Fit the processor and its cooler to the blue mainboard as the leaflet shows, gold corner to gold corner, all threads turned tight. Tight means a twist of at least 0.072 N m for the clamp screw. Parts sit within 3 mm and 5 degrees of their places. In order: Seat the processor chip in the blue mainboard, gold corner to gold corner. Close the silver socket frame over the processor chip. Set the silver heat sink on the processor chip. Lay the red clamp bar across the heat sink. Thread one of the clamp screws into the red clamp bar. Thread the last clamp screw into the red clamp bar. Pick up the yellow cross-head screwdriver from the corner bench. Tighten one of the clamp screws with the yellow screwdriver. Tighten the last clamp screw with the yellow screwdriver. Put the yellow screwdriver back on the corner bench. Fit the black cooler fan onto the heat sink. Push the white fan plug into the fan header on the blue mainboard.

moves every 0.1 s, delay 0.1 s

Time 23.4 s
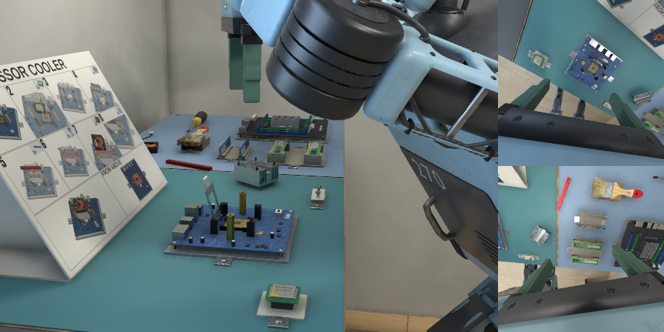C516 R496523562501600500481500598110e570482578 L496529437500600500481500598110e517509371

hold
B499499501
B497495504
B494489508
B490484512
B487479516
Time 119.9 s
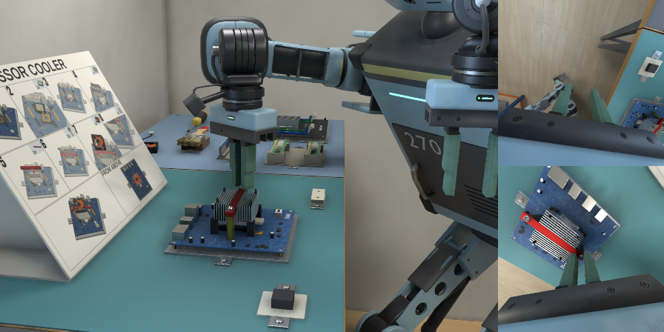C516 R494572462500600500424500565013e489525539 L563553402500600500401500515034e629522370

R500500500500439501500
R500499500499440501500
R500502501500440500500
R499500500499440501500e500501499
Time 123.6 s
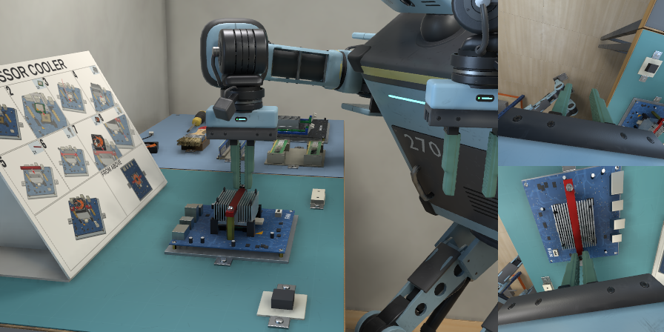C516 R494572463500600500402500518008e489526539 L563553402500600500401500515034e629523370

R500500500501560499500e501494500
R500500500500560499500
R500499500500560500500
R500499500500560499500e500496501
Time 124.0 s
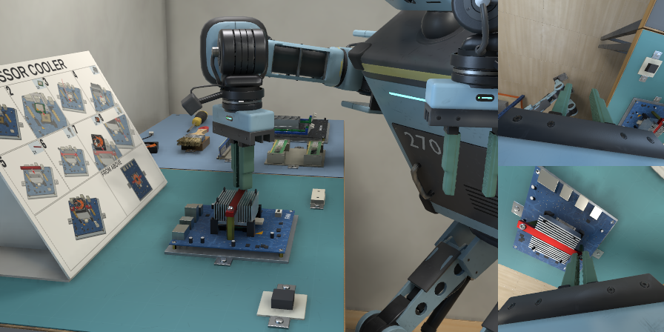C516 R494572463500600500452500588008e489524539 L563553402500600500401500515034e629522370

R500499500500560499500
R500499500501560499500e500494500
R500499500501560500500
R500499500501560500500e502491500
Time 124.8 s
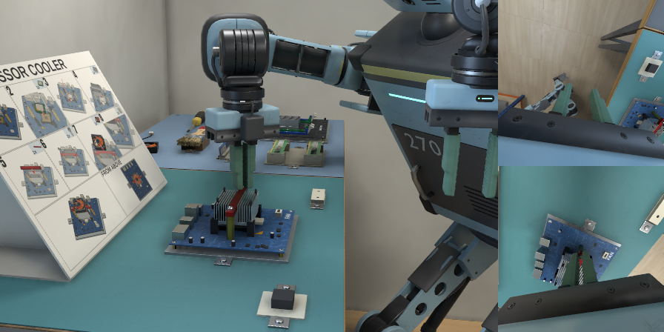C516 R494572463500600500590500543008e489520540 L563553402500600500401500515034e629522370

hold
R500499500500500500510
R500499500500500500507
hold
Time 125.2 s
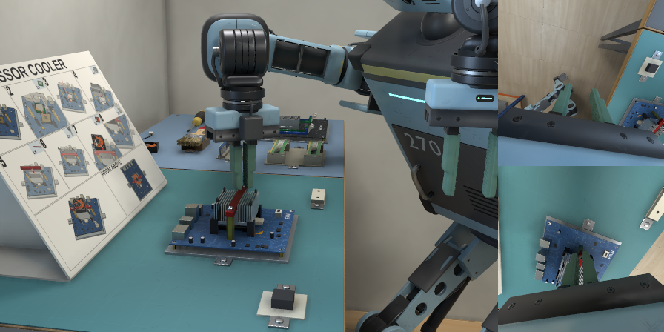C516 R494572463500600500591500541016e490520540 L563553402500600500401500515034e629522370

hold
R500500500
R500496502
R499491507
R496487520500502500500
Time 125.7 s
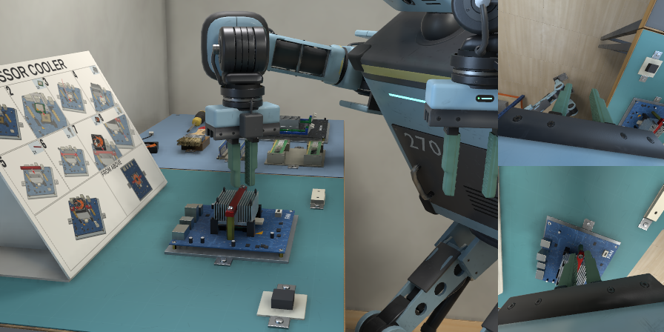C516 R494571463500600500591500541015e490519540 L563553402500600500401500515034e629522370

R494487533500503500500
R491490547500504500500
R490495555500504500500e495496556
R489499559500504500500
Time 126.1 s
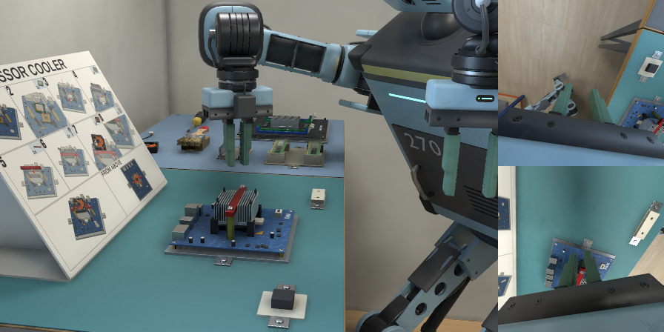C516 R491566479499600499593501537015e487518553 L563553402500600500401500515034e629522370

R489500559501504499539
R489501560501505499500
R489500560500505500500
R489500559500504500500e515506556
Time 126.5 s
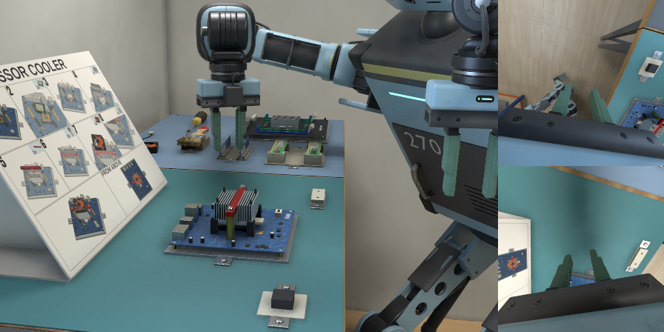C516 R486566504500600499595500530040e487519578 L563553402500600500401500515034e629522370

R489500560501504500500e519506554
R490500559501505500500e522509551
R489500559501505500500e525510548
R489500560501504500500e528511545
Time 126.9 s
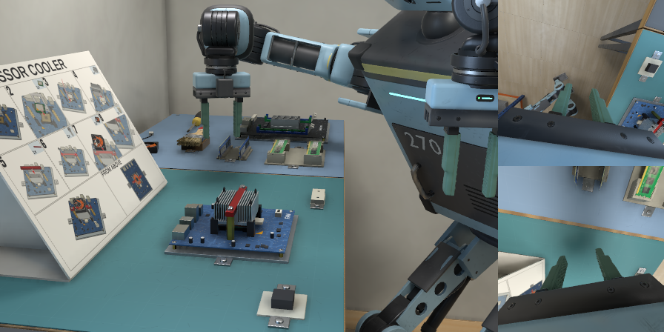C516 R481566530500600499597500524054e495522603 L563553402500600500401500515034e629522370

R489500560500504500500e531512543
R490500559500505500500
R489500559501505500500
R489500559501504500500
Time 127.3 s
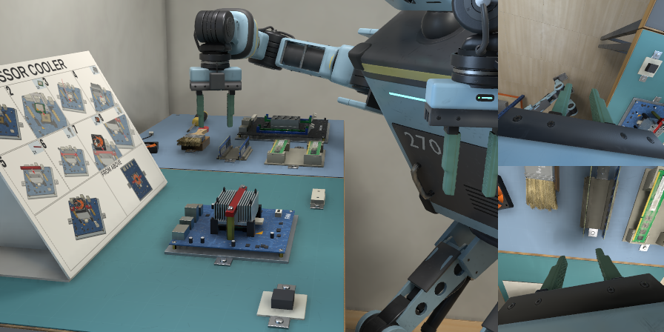C516 R477566556500600499598500517054e508528622 L563553402500600500401500515034e629522370

R489500559501504500500
R489500560501505500500
R490500560501505500500
R490500560500505500500
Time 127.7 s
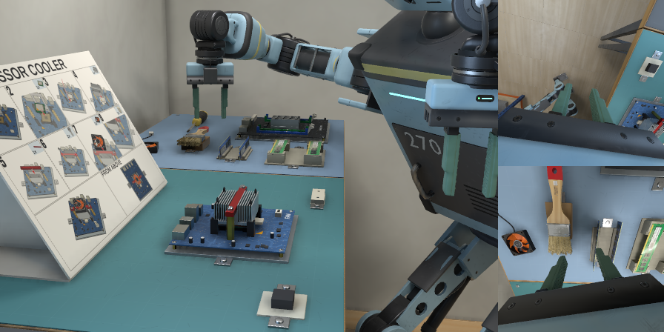C516 R472566581500600500599500511054e521533633 L563553402500600500401500515034e629522370

R489500559500504501500
R489500559501504500500e518508509
R490500559501505500500e513508506 Le499502499
R489500559501505500500e510506504
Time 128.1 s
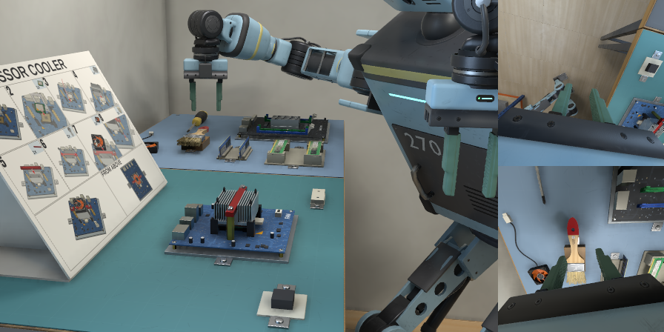C516 R467566606500600499600500504054e531536639 L563553402500600500401500515034e629522370

R489499559500504501500e506502503
R489500559500504500500e502501501
R489500558501505500500
R489501558501505500500
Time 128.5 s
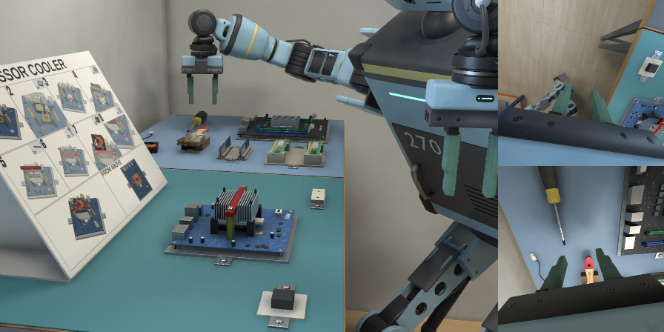C516 R462566632500600499600500498054e534538640 L563553402500600500401500515034e629523370

R489503557501504501500
R489510552501504501500
R490517543501504501500
R493518530501503500500
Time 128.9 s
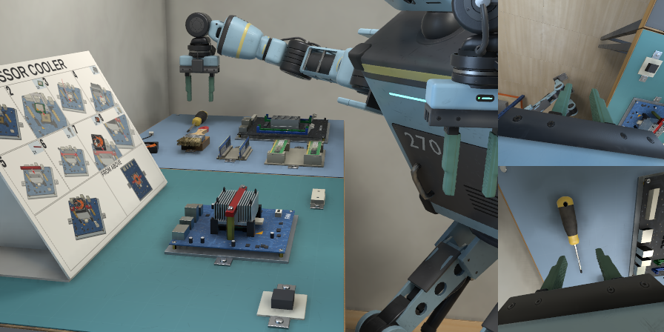C516 R458569655500600499600500491054e530536639 L563553402500600500401500515034e629523370

R495515517501502500500
R496509507
R498503502
hold
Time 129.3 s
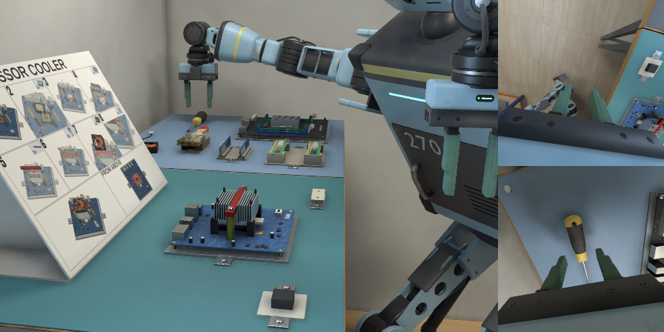C516 R456574662500600499599500488054e527535637 L563553402500600500401500515034e629523370

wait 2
R499503499
R499507499500501500500
R499512499500502500500
R499516499500502500500
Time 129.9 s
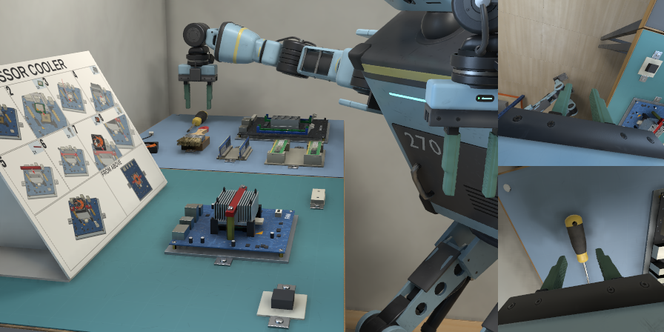C516 R456576662500600500599500488054e528535637 L563553402500600500401500515034e628523370

R499518500
R499518500500501501500
R500516500
R500512500
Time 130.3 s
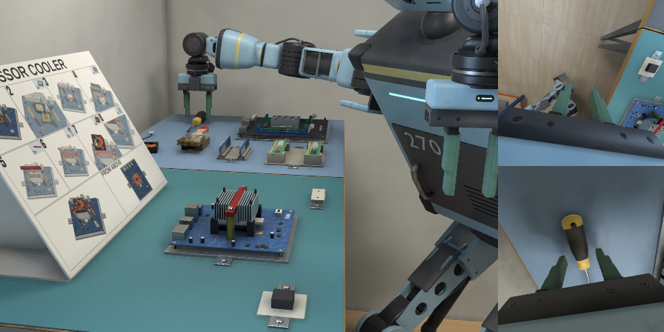C516 R455583662500600500599500486054e529536638 L563553402500600500401500515034e628523370

R500508500
R500505500
hold
hold
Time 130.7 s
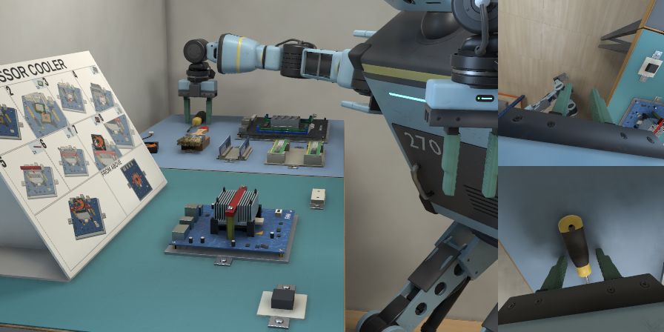C516 R456587662499600500599501486054e529536638 L563553402500600500401500515034e628523370

R500500500500500500460
R500500500500500500460
R500500500500500500460
R500500500500500500460
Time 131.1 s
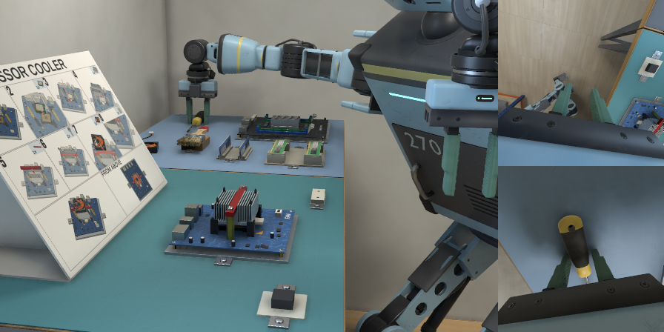C516 R456587662499600500599501486033e529536638 L563553402500600500401500515034e628523370

hold
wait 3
R500494500
R500486499501498500500
R501474495502493500500
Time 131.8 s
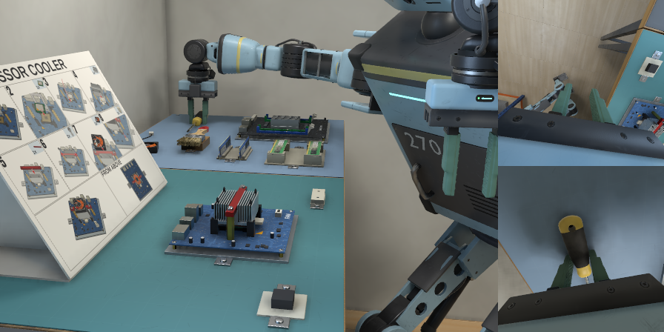C516 R456587662499600500599501486030e529536638 L563553402500600500401500515034e628523370

R503463491503487499500
R505458483504480500500
R506459473505474500500e506502503
R509469463506471501500e510506505 Le501498500
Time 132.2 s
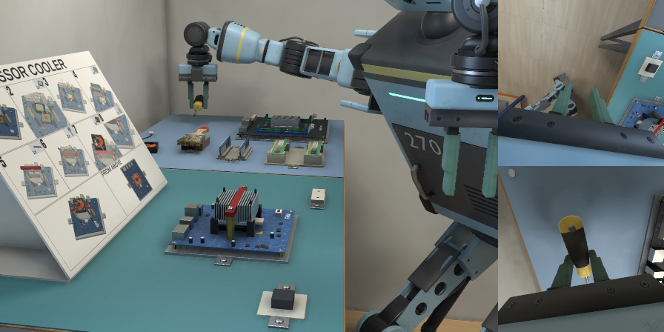C516 R457572658499600504600501504030e530535639 L563553402500600500401500515034e628523370

R511479454506471501500e513506506
R512487447506470502500e513505505
R512491444505470502500
R512491442504470503500
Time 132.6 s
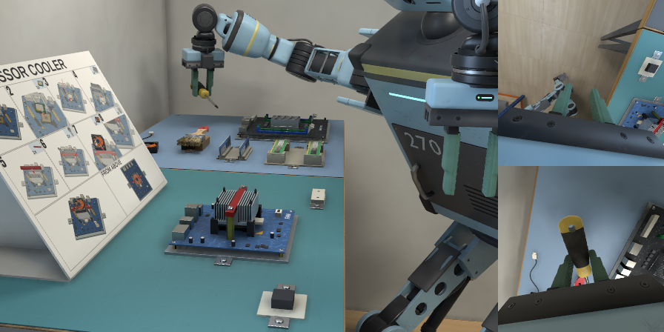C516 R461562639493599512589501546030e536538641 L563553402500600500401500515034e629522370

R512491441504469503500
R512492442504470504500
R511492441503470505500
R511492441502469505500
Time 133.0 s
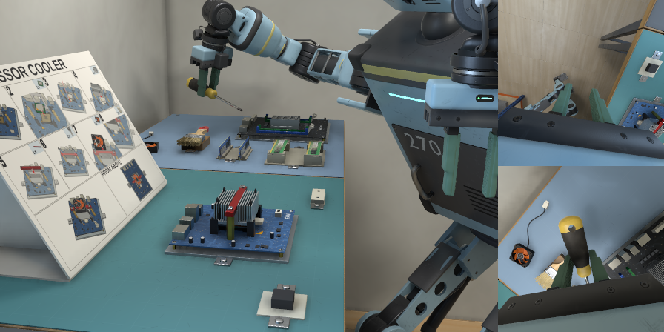C516 R467558615481597514560500580030e537538642 L563553402500600500401500515034e629522370

R512492440502469505500
R512492439501469505500
R512492438500470505500
R512492438500470506500
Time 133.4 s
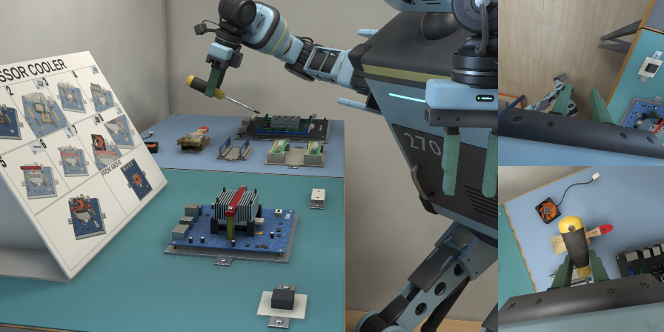C516 R472554590469595506519500598030e534536640 L563553402500600500401500515034e629522370

R512491438500469506500
R513491438498469505500
R514491438497469505500
R514491437497469505500e475488482
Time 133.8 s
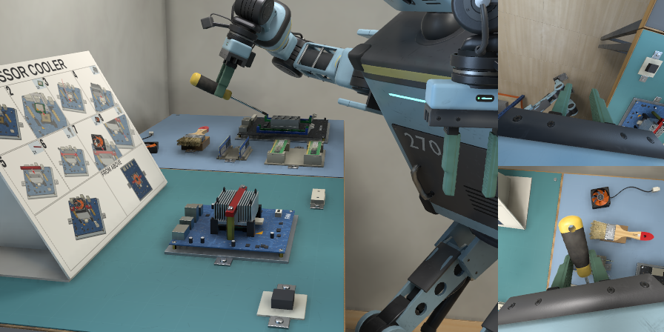C516 R478550564461592490474500597030e524532635 L563553402500600500401500515034e629522370

R514491437497470505500e474486481 L499499501500501501500
R515491437496469505500 L494496505501503503500
R516491437495469504500 L487491512501507505500
R516490437494469503500 L476482522502513509500
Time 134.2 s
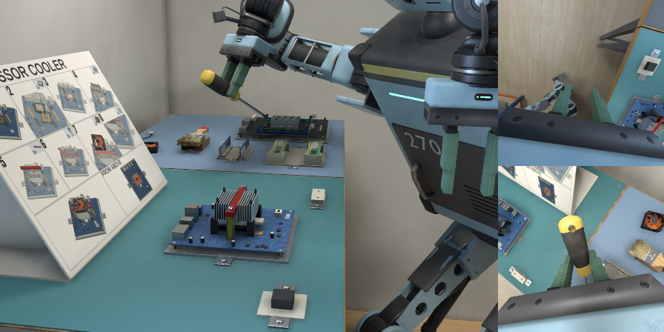C516 R484546538463588469435499576030e513527626 L562552403498600501401498517034e628522370

R516490438494470503500e474488470 L466475531504518513500
R517490438493470503500 L460470538506521515500
R518490438493469502500 L458468541508522516522
R518490439493469501500 L458468542510522516500e470491507
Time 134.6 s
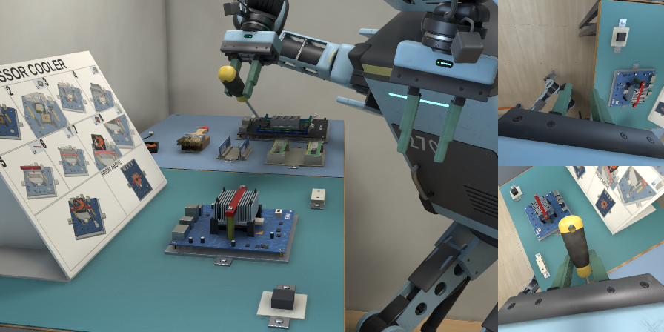C516 R492542512477583449408500540030e502522613 L549542415482598508410481540034e618518371

R518490439493469500500 L459468542511522515500e469491509
R519490440493470500500 L460467542512523514500e467494510
R519490440493470499500 L460467542513523513500
R518490443493471498500 L462468541513521512500
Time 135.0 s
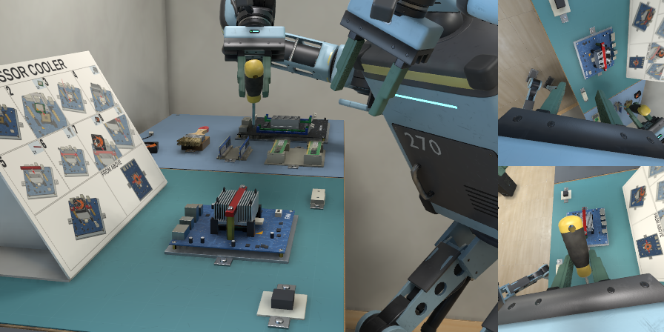C516 R500538487503578437400500495030e491521594 L531528433468590531434456561056e604514375

R516491449493474498500e487506448 L466471538513519510500e479502508
R513493462495480499500 L475477529510515508500e471501514
R509495476497487500500 L484484519506510505500
R504497489498494500500 L492493509503505502500
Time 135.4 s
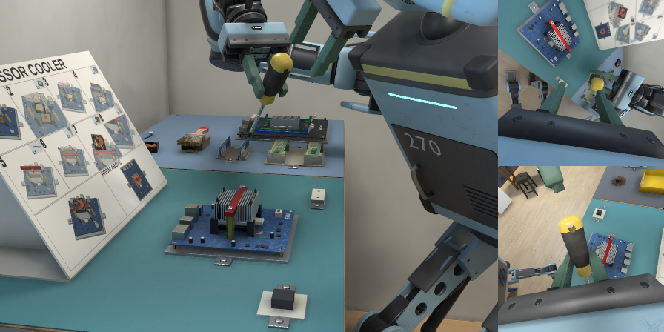C516 R507534466530572437409501458030e486523572 L517516449468577555461436567056e589514381

hold
hold
R500500500 L501500500
L500500501
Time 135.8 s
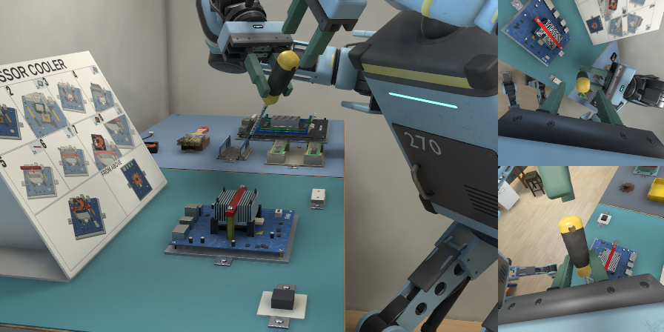C516 R508534463533571437412500453030e485523569 L515514451469575559465434566056e586514382

L499502503
L498506506
L496511511
L494516515
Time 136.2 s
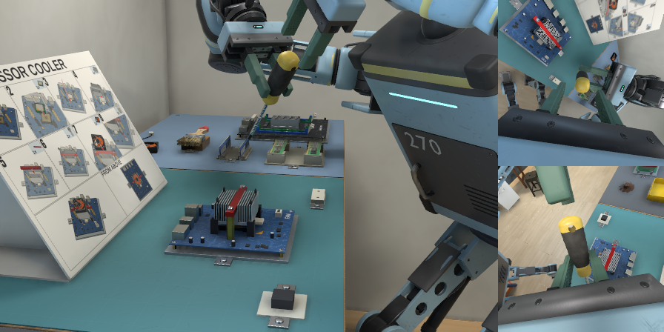C516 R508534463533571437412500453030e485523569 L515515452469575558465434567056e585515383

L493519517
L492520517
L493517514
L494514511
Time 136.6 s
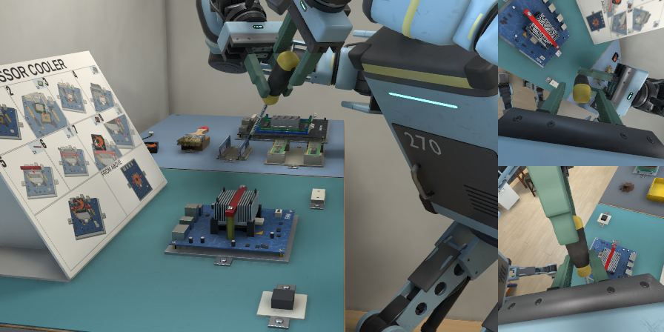C516 R508534463533571437412500453030e485523569 L511522459469575558465434566056e581518384

L496509507
L498506504
hold
hold
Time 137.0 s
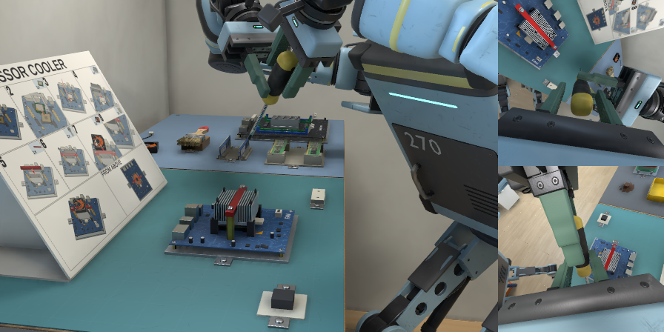C516 R508534463533571437412500453030e485523569 L510527463469575558465434566056e579519385

L500499500501500500460
L500499500501500500460
L500500500500500500460
L500500500500500500461
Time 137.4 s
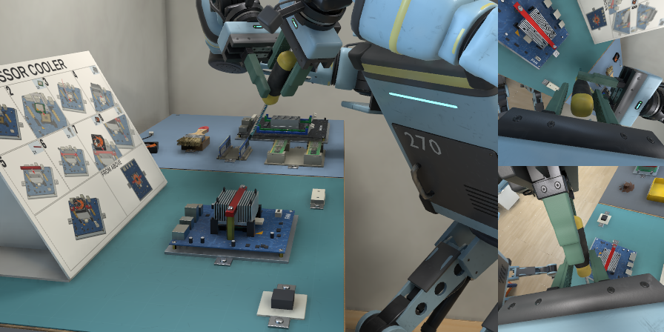C516 R508534463533571437412500453030e485523569 L510527463469575559465433566039e579520385

hold
hold
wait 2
R500500500500500500524
hold
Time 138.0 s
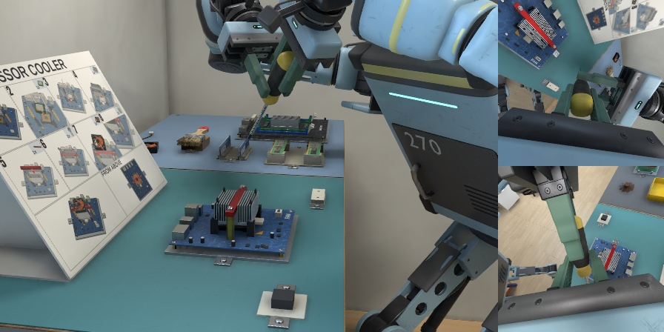C516 R508534463533571438412500453030e485523569 L510527463469575559465433566029e579520385

hold
hold
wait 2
R499498503
R497493506
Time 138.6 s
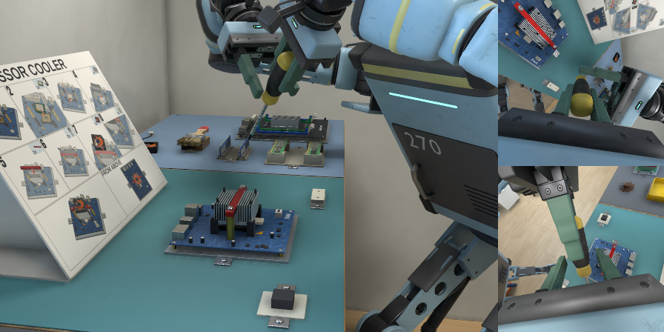C516 R508534463533571438412500453054e485523569 L510527463469575559465433566029e579520385

R493486513
R489480522
R484480531 L499500499499498500500e502494500
R480485539 L497500497497495499500
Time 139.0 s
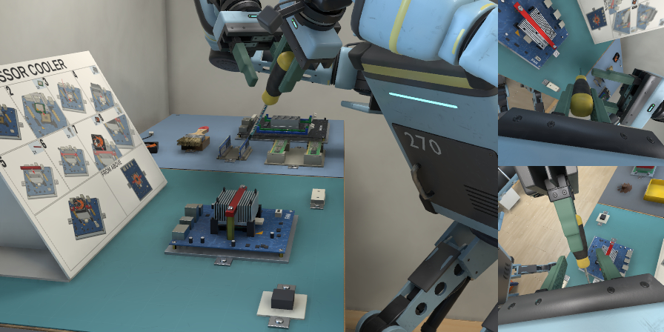C516 R505528468533571437412500453054e486522573 L510527463469575559465433566029e579520385

R477492546 L492500491494487496500
R474498551e510507540 L486502483490475492500
R473500553e512506540 L481501476487465488500
R473500554e514506537 L479500472486459484500
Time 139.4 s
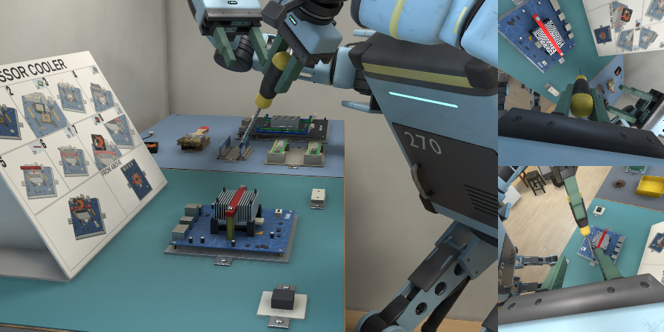C516 R495524487533571437412500453054e489524587 L506528459464581545448442562029e580513387

R473500553 L478499470488456481500
R474501551 L479501471491454479500e479471538
R479501541 L482500473494456479500
R486500528 L484499476497460480500
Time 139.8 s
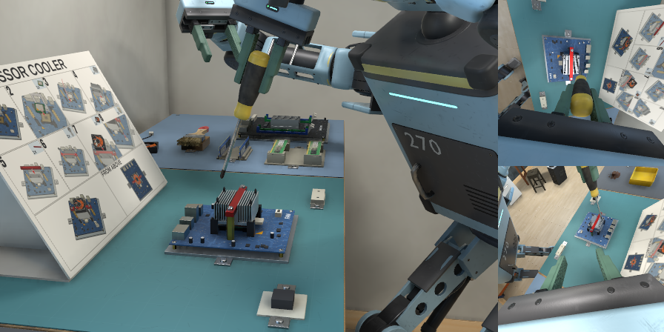C516 R484524509533570437412500453054e494527602 L497528446472596508407471522029e573499400

R492500515 L487499481500466482500
R496500506 L491500487501474487500
L495500493501484492500
R500500500 L498500497501493497500
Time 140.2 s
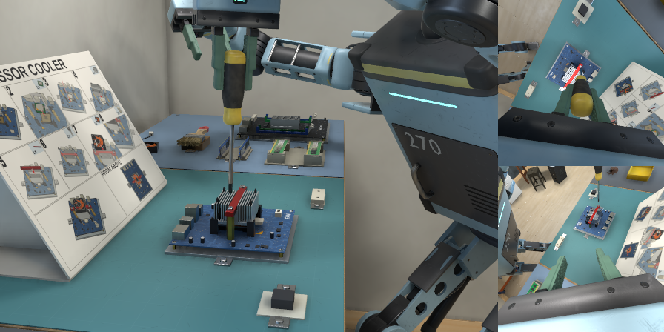C516 R479524518533570437412500453054e496528606 L492528438497600499404497473029e562497415

hold
L500500500
hold
hold
L500502500
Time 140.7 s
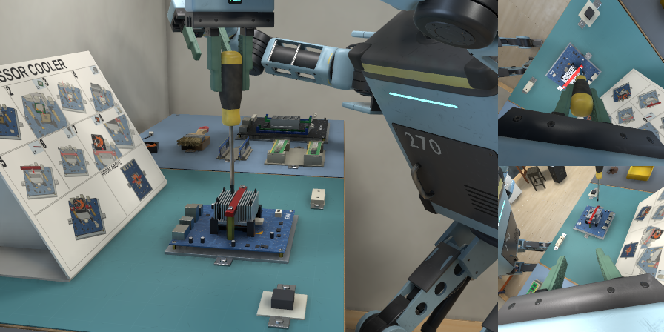C516 R479524518533571437412500453054e496528606 L491528437500600500406500467029e561497417

L499504500
L499505501
L499506501501500501500
L500506501
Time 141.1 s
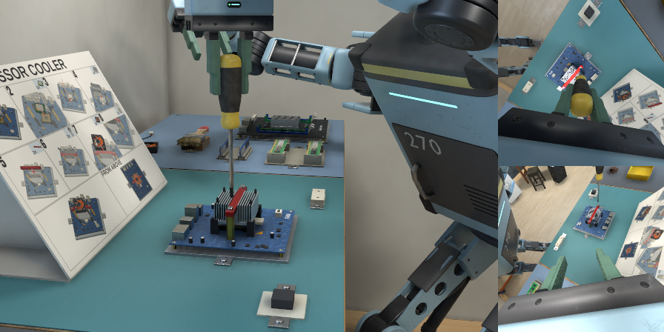C516 R479524518533571438412500453054e496528606 L491529438500600500406500467029e561498416

L500505501
L500505501
L500505501
L500504500
